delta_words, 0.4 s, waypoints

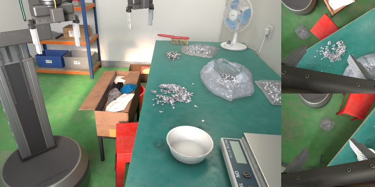R -252 196 653, 0 100 0, 79 0 62, 110. L -1 211 1043, 0 100 0, 79 0 62, 110. Camera 553, 0 49 87, 100 0 0

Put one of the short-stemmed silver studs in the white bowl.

R right 0 L right 8 down 1 away 2 tipnear 2 ccw 1
